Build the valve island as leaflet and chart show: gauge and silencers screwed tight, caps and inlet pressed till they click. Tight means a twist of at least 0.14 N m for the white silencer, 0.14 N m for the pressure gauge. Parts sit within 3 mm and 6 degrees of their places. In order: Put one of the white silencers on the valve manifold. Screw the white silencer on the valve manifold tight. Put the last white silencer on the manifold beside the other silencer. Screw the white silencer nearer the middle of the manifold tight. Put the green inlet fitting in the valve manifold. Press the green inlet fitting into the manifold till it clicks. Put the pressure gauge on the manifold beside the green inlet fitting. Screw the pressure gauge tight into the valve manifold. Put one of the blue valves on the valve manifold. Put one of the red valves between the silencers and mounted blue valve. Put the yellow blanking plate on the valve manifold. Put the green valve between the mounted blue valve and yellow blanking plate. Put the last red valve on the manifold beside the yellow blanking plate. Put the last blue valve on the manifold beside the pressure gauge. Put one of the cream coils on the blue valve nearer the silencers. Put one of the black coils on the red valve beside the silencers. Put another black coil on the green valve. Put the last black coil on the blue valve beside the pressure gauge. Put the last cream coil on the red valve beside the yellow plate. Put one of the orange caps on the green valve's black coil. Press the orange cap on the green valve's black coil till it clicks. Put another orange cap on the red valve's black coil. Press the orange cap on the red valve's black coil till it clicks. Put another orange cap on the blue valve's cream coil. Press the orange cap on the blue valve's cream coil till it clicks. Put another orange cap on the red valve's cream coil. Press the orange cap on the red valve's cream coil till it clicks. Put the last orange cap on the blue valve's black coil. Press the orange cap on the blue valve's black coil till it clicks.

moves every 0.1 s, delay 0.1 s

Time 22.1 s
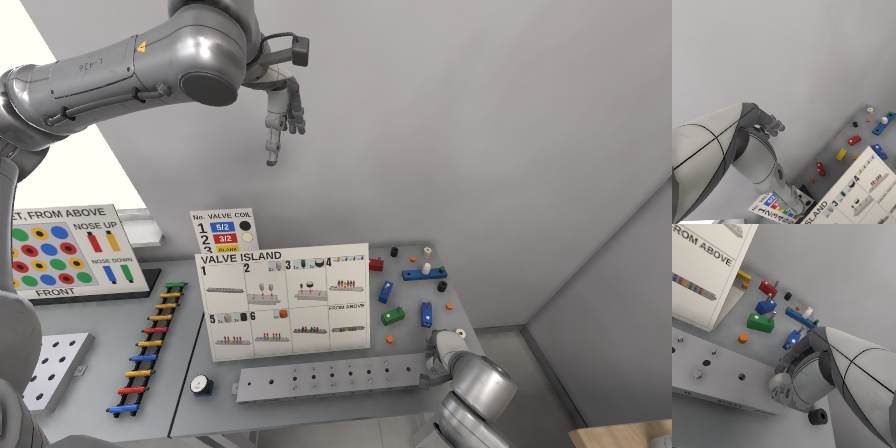C543 R558675314499600500523500597017t516533634i526566635m507566635r489547560e607635217 L478556365500600500481500402104t509510633i525388635m506387635r489387631e389537329 E511543

R499501498500526499500t498520494
Rt498519494
Rt498519494
Rt498519494
Rt498516495i499492497m500492496
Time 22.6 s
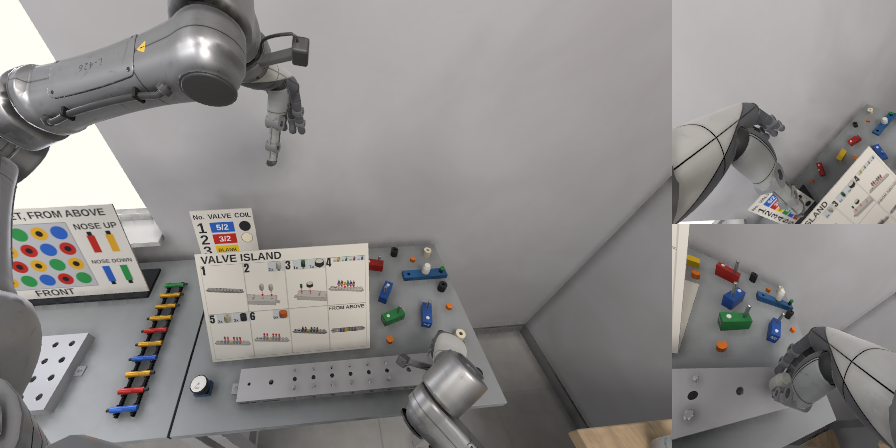C543 R558675313500600501552500586017t516533634i526566635m507566635r489547560e590643217 L478556365500600500481500402104t509510633i525388635m506387635r489387631e389536328 E511543

R500500499t499506498i499497499m500497499
Rt500499500i500501500m500500501
R500500499500498500500m500501500
R500500499500495500500t500499500i500501500
R500500499500484500500i500501500m500501499
R500500499500470500500t500498500i500503500m500502500e545479502
R501500499500457500500t499495500i500505500m500507500r500499503
